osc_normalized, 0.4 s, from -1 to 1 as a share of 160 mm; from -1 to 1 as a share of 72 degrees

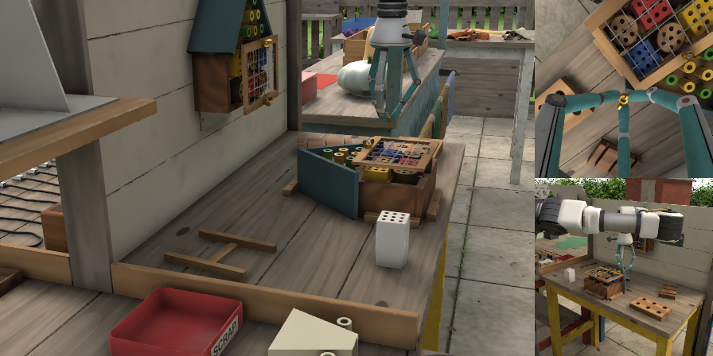R 371 -391 999, 0 0 -100, 99 -10 0, 9, tips 0 -12 199, 9 6 198, -9 5 199. Base. Camera 738 820 1310, -9 -94 -34, -99 10 -2

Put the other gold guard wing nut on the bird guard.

[-0.145, 0.576, -0.013, 0.002, 0.003, 0.363, 1.00, 0.000, 0.000, 0.000, 0.000, 0.000, 0.000, 0.000, 0.000, 0.000, 0.000, 0.000, 0.000]
